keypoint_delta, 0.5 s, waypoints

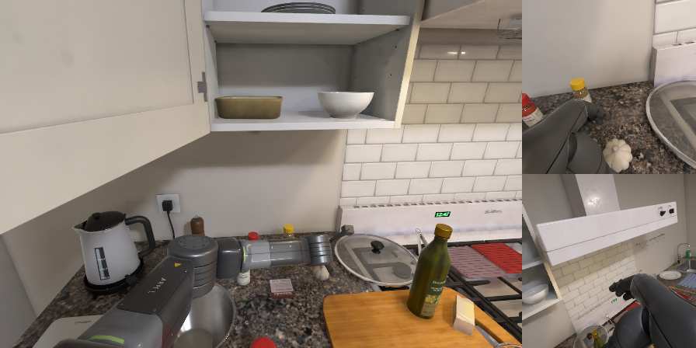R 437 -84 108, -39 54 74, 76 -27 59, 96, tips 15 -12 123, 21 106 124, 4 106 125, -13 107 122, -28 104 102. L 200 538 646, 42 88 23, 33 9 -94, 92, tips 15 7 124, 21 -99 125, 4 -100 125, -12 -101 122, -27 -96 106. Head 40 20. Camera 612, 0 34 94, 100 0 0

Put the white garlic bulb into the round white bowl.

R500499501500500499501501499 L505548509483495542513505454t500476500i500526500m500524500r500524500l500517503
